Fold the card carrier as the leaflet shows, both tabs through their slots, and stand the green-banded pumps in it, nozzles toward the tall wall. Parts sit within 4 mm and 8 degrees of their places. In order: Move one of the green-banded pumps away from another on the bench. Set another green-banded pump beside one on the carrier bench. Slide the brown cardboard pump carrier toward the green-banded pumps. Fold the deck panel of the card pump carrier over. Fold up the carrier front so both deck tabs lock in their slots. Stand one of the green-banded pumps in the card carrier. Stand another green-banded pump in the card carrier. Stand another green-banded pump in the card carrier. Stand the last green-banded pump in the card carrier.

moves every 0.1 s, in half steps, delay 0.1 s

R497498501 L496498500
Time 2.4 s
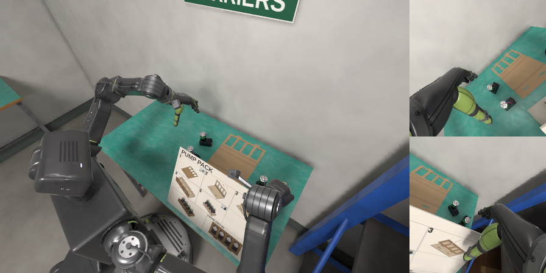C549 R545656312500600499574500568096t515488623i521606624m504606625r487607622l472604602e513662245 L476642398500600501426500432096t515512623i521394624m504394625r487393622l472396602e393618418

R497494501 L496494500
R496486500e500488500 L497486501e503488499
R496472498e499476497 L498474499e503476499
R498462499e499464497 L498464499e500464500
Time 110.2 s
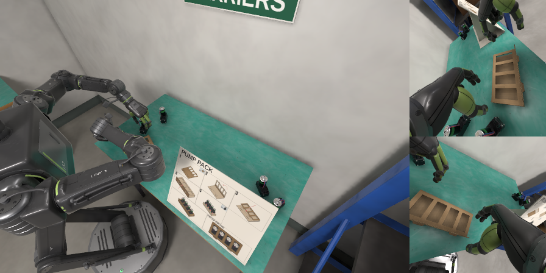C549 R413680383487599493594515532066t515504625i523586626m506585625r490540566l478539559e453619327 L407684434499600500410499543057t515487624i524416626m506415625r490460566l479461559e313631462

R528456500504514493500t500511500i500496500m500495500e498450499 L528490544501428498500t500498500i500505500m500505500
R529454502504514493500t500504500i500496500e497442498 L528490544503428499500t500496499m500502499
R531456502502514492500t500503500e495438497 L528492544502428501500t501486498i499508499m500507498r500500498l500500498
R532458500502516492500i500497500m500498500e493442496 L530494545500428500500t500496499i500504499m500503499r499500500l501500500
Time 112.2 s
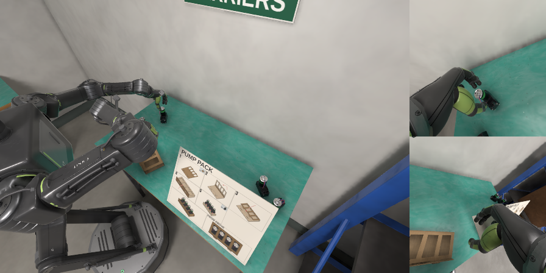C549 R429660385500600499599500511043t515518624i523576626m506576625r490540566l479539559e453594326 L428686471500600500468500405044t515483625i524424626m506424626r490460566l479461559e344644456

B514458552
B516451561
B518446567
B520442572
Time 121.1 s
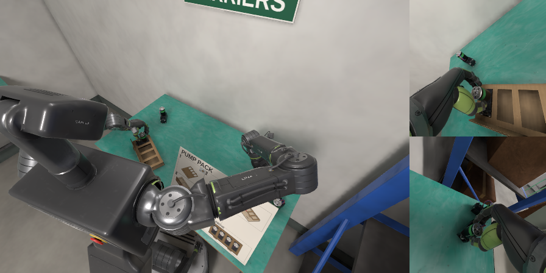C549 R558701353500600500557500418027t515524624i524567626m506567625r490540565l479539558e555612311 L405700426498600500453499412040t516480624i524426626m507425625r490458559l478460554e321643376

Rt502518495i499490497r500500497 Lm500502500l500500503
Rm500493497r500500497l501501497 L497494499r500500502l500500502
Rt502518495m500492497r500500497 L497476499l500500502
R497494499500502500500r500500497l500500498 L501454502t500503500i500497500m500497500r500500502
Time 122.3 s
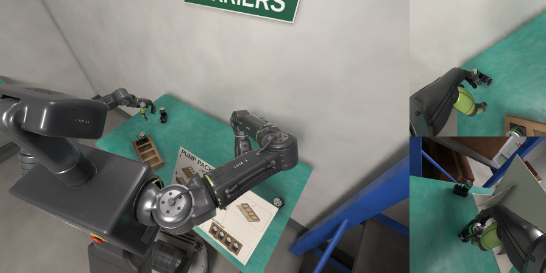C549 R536690370500600500510500400026t515526624i524567626m506566625r490542557l478541551e548611328 L415685454499600499452499412044t515483624i524424626m507424625r490460566l479461560e336641389

R416480562501538502500 L533504594501500497500
R416480562500534500500 L530512591
R414478562500530500500 L524518574
R411478559501528502500 L518520551504500499500
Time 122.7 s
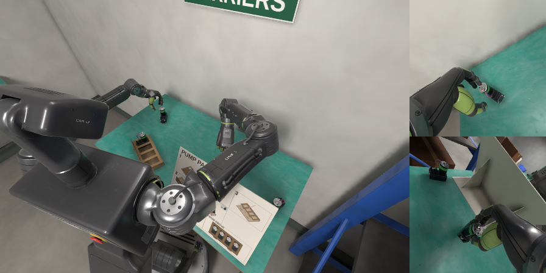C549 R518687384501600500482500402025t515526624i524567626m506566625r490542556l478541551e539613341 L422687474500600499452499412044t515483624i524424626m507424625r490460566l479461560e354641397

R408476552501526502500 L509512525
R406474546503524501500e443496548 Le513502502
R403474538502520499500 L497498497
R399476533500518500500
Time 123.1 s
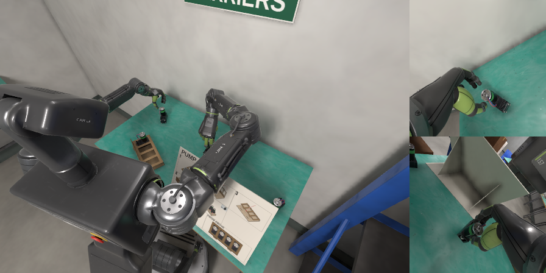C549 R498682396500600500464500407025t515526624i524567626m506566625r490542556l478541551e528614352 L424690480500600500452500412044t515483624i524424626m507424625r490460566l479461560e362641399

R397478526501514502500
R398480517501512502500
R396480507501512502500
R395482497500510500500
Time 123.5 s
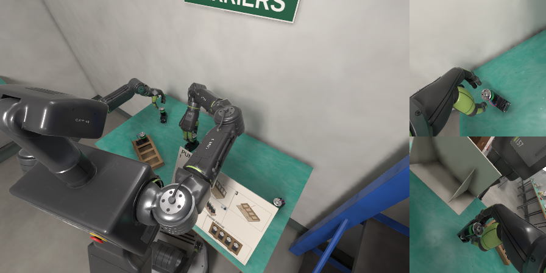C549 R478679401500600500455500411025t515526624i524567626m506566625r490542556l478541551e516613359 L424690480500600500452500412044t515483624i524424626m507424625r490460566l479461560e362641399

R393484487500508500500
R393488479501506502500
R396494471501504502500
R399496468501504502500
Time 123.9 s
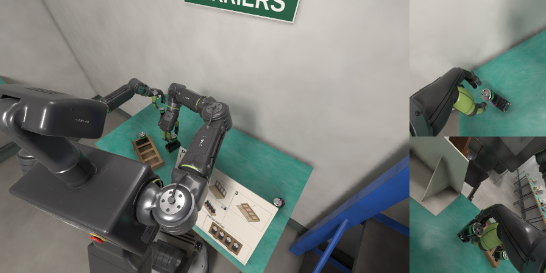C549 R451676398500600500449500414025t515526624i524567626m506566625r490542556l478541551e506612364 L423690480500600500452500412044t515483624i524424626m507424625r490460566l479461560e362641399

R399500466
R405504466500502500500e452530513 Le507500502
R419506476e454544508
R443506488e458538506
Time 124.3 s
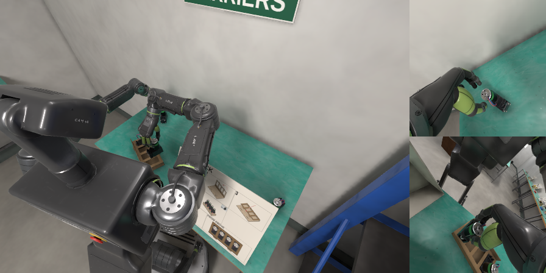C549 R430677392501600500448500415025t515526624i524567626m506566625r490542556l478541551e496615367 L423690480500600500452500412044t515483624i524424626m507424625r490460566l479461560e362641399

R471502495e475518502
R492500496e490508501
Le503492503
R501496497501500502500
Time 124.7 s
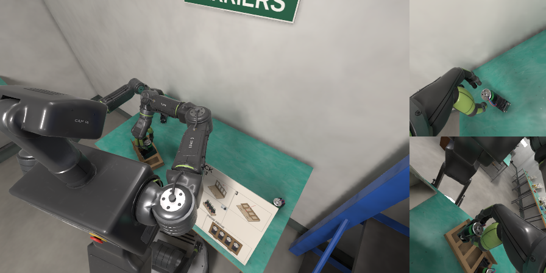C549 R424678391500600500447500415025t515526624i524567626m506566625r490542556l478541551e491620368 L424690480500600500452500412044t515483624i524424626m507424625r490460566l479461560e362642399

hold
hold
hold
R502496495t503523493i498485495r500501500
R504498494 L501496496
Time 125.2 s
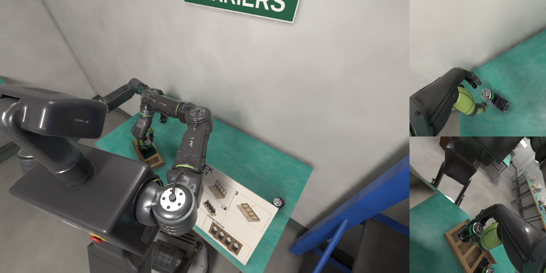C549 R424678391500600500447500415025t515526624i524567626m506566625r490542556l478541551e491620368 L423690480500600500452500412044t515483624i524424626m507424625r490460566l479461560e362641399

R504498494
hold
hold
R501496497
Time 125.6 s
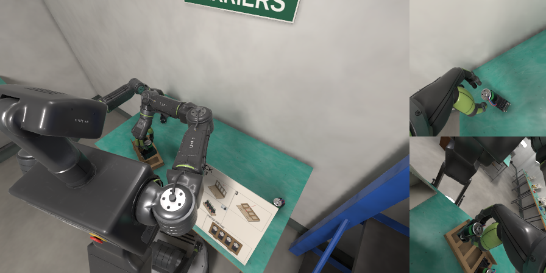C549 R424678391500600500447500415025t515526624i524567625m506566625r490543556l478541551e492620367 L423690480500600500452500412044t515483624i524424626m507424625r490460566l479461560e362641399

hold
Re492476503
Re491458503
R499496498e486454503 Le504502501
R499496496e482460502
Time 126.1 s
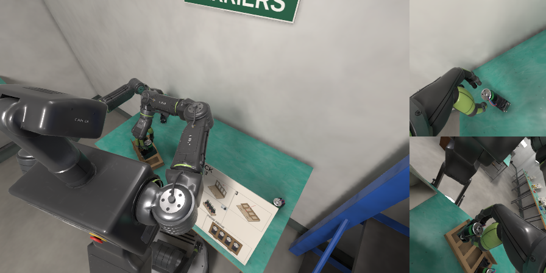C549 R424678391500600500447500415025t515526624i524567625m506566625r490543556l478541551e491615368 L423690480500600500452500412044t515483624i524424626m507424625r490460566l479461560e362641399

Re487472500
hold
hold
R506512492505510507500
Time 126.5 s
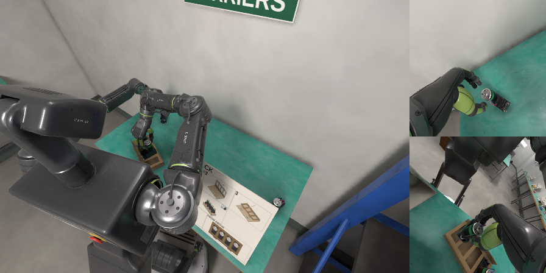C549 R424678391500600500447500415025t515526624i524567625m506566625r490543556l478541551e489608368 L423690480500600500452500412044t515483624i524424626m507424625r490460566l479461560e361641399

R510528486512518515500e562530491
R513538483514520521500 L502496495
R513542483514520521500
R512542485513514519500
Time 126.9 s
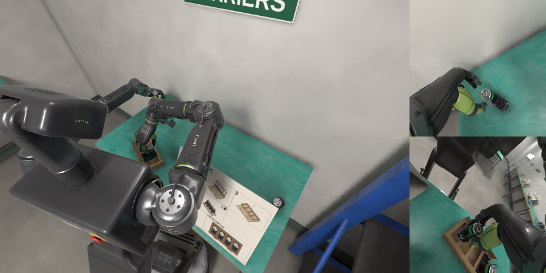C549 R425685389489599508437500422025t515526624i524567625m506566625r490543556l478541551e500613366 L424690479500600500452500412044t515483624i524424626m507424625r490460566l479461560e361641399

R509536488512506515500
R506528492506502511500
R505520496
R511510496
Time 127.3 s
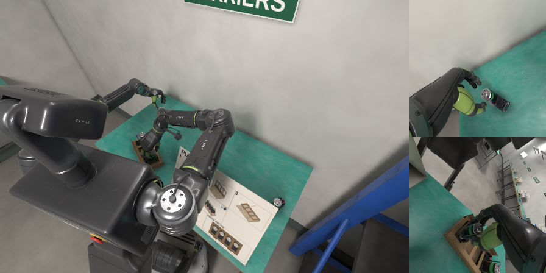C549 R426692387480597515434498425025t515526624i524567625m506566625r490543556l478541551e509619363 L424690479500600500452500412044t515483624i524424626m507424625r490460566l479461560e361641399

R515504495499498498500
R504508499494498489500
R489512506490498482500
R489508504492500488500
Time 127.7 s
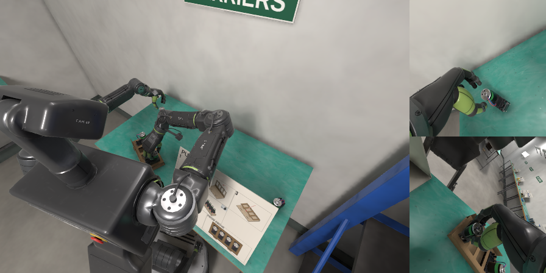C549 R427695388485598512434499424025t515526624i524567625m506566625r490543556l478541551e508620363 L424690479500600500452500412044t515483624i524424626m507424625r490460566l479461560e361641399

R496502499496500495500
hold
hold
R503496497
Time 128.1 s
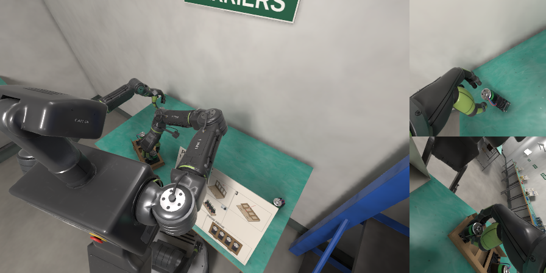C549 R426696388489599509435499424025t515526624i524567625m506566625r490543556l478541551e503620365 L423690479500600500452500412044t515483624i524424626m507424625r490460566l479461560e361641399

Rt504524492i497485495m501491496
R496504501496498495500 L501506497
R487514507491496486500e451526511 L506522498
R486518507490496482500e446534509 L506536498
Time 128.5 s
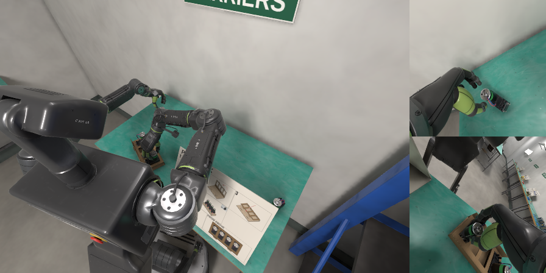C549 R426697389491599507435500424026t515526624i523567625m507566625r490543556l478541551e501621365 L424691479500600500452500412044t515483624i524424626m507424625r490460566l479461560e362641399

R491516503492500488500e460528506 L505540496
R498510501496500495500e481520500 L502534495t500495500i500506500m500505500
R503506497499500498500e493518498 L502522495
R503502497t501512497i499492498m500495499e496512499 L502510495t500495500i500506500m500505500
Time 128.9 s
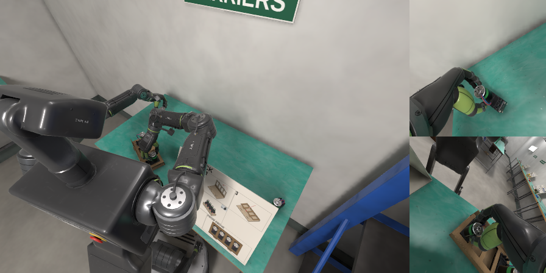C549 R424700390499600502436501423026t516526624i523567625m507566625r490543556l478541551e493627366 L424699479500600500452500412039t515481624i524427626m507426625r490460566l479461560e364644398

Rt500499500i500499500m500499500e497510499 L502504495t501496500i500501500m500505500
Rt500498500i500502500m500502500 Lt501496500m500505500
R503502497t500496500i500504500m500504500 Lt501496500m500505500
Rt501496500i500505500m500505500 Lt501496500m499500500
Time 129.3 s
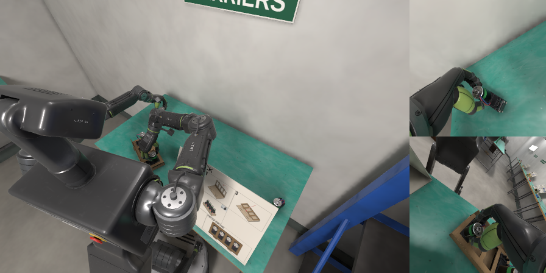C549 R424701390499600502436501423030t515523624i524568626m507568625r490543556l478541551e493628366 L424701479500600500452500412031t515476624i524429626m507432626r490460566l479461560e364645398

Li499503499m500502499
Rt500499500r500500501l500500501 L501496497t501489497i499507498m500506498r500500498l500500498
Rm500501500r500498503l500499503 Lt502481494i499511497m500510496r500500497
Rm500501500 Lt501482495i499509498l501500497
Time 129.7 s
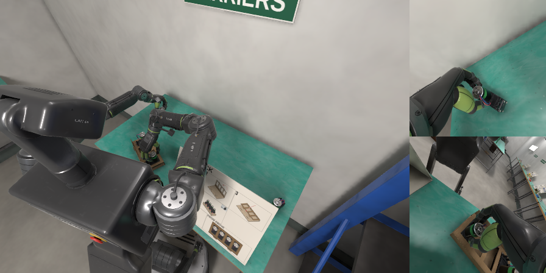C549 R424701390499600502436501423037t516520624i524573626m507572625r490543557l478541551e493628366 L424701479500600500452500412027t515474624i524431625m507433625r490460565l479461559e364645398

Rr500498506l501498506 Lr500500497
R501484497r500499505l500500504 Lr500500497l501500497
R501462496t499500500l500500503e508494499
R513444502500498500500t499497500i500503499m500504500r500500502l500500502e513496500 L501480496500502500500r500500497l500500498
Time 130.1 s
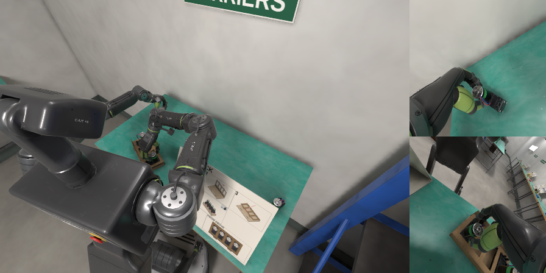C549 R424700390499600502436501423037t516520624i524573626m507573625r490541562l479540557e493628366 L424701479500600500452500412026t515474624i524432625m507433625r490460562l479461556e364645398

R536436511497496499500r500500502l501499502e520490497 L499456492500506500500r500500497l500500498
R560444521496494499500i500503500r500500502e523478498 L498430482500514500500t501482495i499509498m499509497l500500498
R583460530497490499500r500500502e526482495 L493414462501524502500t501483495i499508498r500499498l500499498
R598474531499490498500e530490494 L489412440500534500500t502481494i499509498m500510497
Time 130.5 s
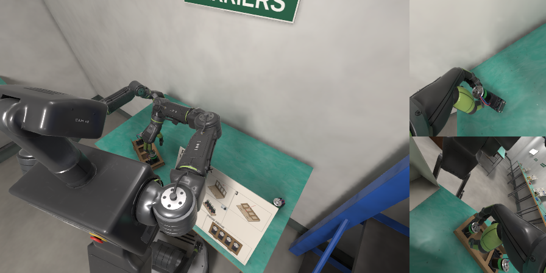C549 R434687394500600500439500421043t515518624i524576625m507576625r490540565l479539559e499624365 L424691477500600500446500416026t515474624i524432625m506433625r491460558l479460553e361642399

R605484527500490500500e536490489 L485424422500540500500t502478493i499510497m500511496l500499499
R607490520500490500500 L483444409500544500500t502476492i498512497m500512496r499499499l500499499
R609490514502488499500 L479458399498548501500i498512497
R611492507502488499500 L478470395498550501500r499499499l500499499
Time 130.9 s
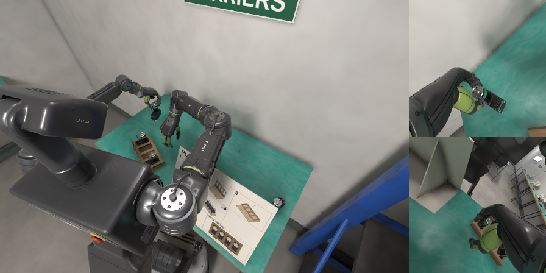C549 R456684400500600500445500416044t515518624i524576625m507577625r490540566l479539559e507622363 L420676460500600501423501436026t515473624i524432625m507433625r490459557l479459552e346638396

R611496501499488498500 L479482393498550501500r500499499
R608498494499488498500 L479492393497548499500
R608498487502490499500 L478500391497546499500e448490467
R610498480502490499500 L478504391498544501500
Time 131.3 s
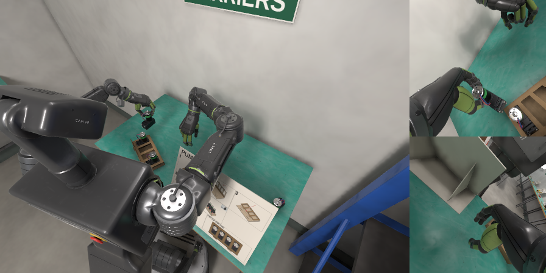C549 R480683400500600500453500412044t515518624i524576625m507576625r490540566l479539559e517620359 L415674438500600501405501468026t515473624i524432625m507433625r490458556l478458551e333637389

R605498473500488500500 L479510393498538501500
R603500468499488498500 L482518407498530501500
R603500461499488498500 L485520427498522501500
R598500455500490500500 L492514454497512499500
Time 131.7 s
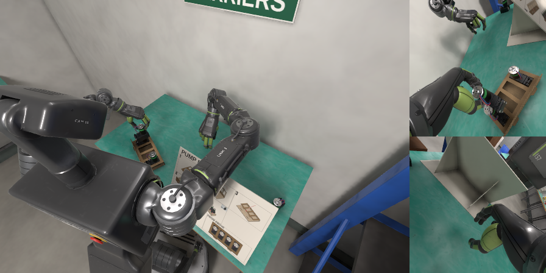C549 R503683395500600500461500408044t515518624i524576625m507577625r490540566l479539559e528619351 L411677417500600501400500493026t515473624i524432625m507433625r490458556l478458551e322635381

R598500446500490500500 L497506480
R593500440499490498500
R589502435501490497500
R584502430500490500500
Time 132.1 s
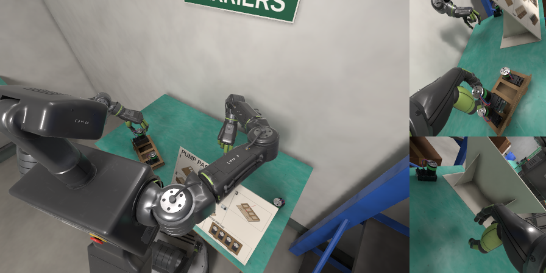C549 R524684383500600500468500405044t515518624i524576625m507577625r490540566l479539559e540618340 L410678413501600500400501496026t515473624i524432625m507433625r490458556l478458551e319635378

R579502423500490500500e544488432
R573502419499490498500
R569502414499490498500
R564504410500492500500
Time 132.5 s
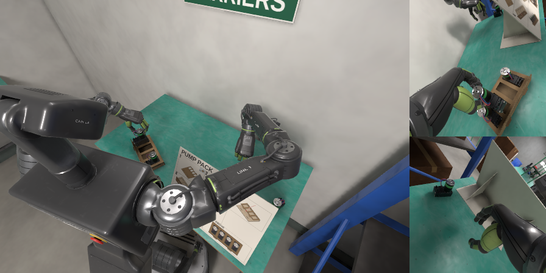C549 R541685367500600500476500403044t515518624i524576625m507577625r490540566l479539559e550616324 L410678413501600500400501496026t515473624i524432625m507433625r490458556l478458551e320635378

R558504407500492500500
R553506405500492500500
R550506402499494498500
R550508402497496499500
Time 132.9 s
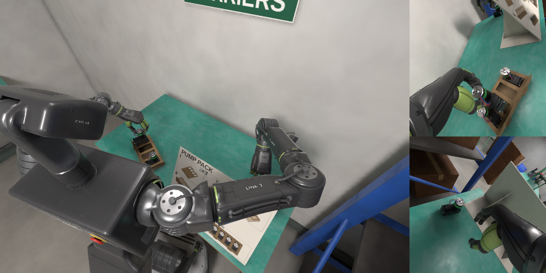C549 R554686347500600501481501402044t515518624i524576625m507577625r490540566l479539559e557615304 L410678413501600500400501496026t515473624i524432625m507433625r490458556l478458551e320635378

R549510404498496501500
R545512418500496500500
R540512439499496498500
R530510464
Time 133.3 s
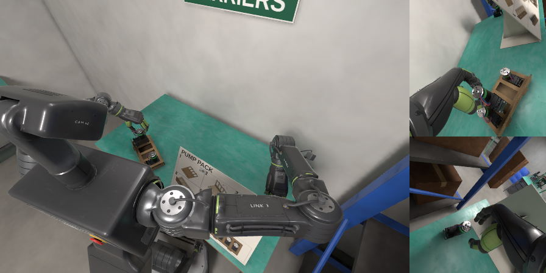C549 R564689328500600501485501401044t515518624i524576625m507577625r490540566l479539559e558616285 L410678413501600500400501496026t515473624i524432625m507433625r490458556l478458551e320635378

R514504485
R501498497500500500500
hold
hold
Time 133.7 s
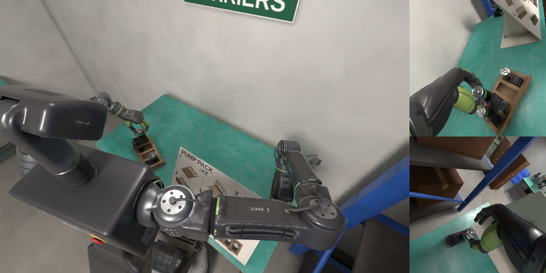C549 R567690325500600500485500401044t515518624i524576625m507577625r490540566l479539559e558616282 L410678413501600500400501496026t515473624i524432625m507433625r490458556l478458551e320635378

hold
hold
R496498501 L497498499
hold
R496498499
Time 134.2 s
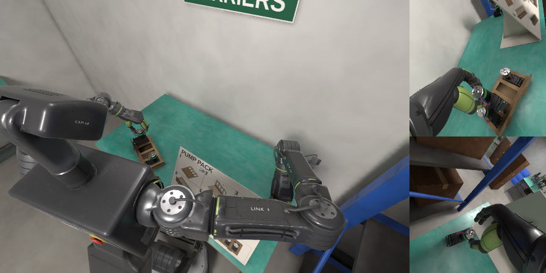C549 R567690325500600500485500401044t515518624i524576625m507577625r490540566l479539559e558616282 L410678413501600500400501496026t515473624i524432625m507433625r490458556l478458551e320635378

L497498499
hold
L499500498501502502500
L506512498503504509500
